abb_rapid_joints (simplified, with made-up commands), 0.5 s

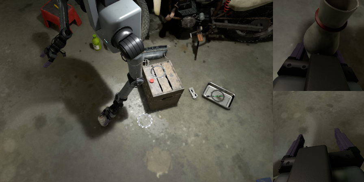R joints 16 67 -71 120 38 -52 60, 455 -332 440, 80 -14 -58, -17 -98 0, 94. L joints -10 0 -20 39 19 23 17, 325 195 80, 82 0 -58, 0 -100 0, 70. Torso joints 24. Base. Camera 380 757 1613, -26 -36 -90, -81 59 0
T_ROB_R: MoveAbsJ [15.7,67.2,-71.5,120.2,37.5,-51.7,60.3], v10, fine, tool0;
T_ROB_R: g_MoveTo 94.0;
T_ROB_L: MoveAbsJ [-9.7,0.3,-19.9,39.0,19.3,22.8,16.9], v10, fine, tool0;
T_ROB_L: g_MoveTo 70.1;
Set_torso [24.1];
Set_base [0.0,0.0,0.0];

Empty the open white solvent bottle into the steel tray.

T_ROB_R: MoveAbsJ [15.8,67.1,-71.4,120.2,37.4,-51.8,60.3], v10, fine, tool0;
T_ROB_L: MoveAbsJ [-20.1,6.2,-22.3,63.6,20.3,10.4,15.7], v200, fine, tool0;
T_ROB_L: g_MoveTo 60.7;
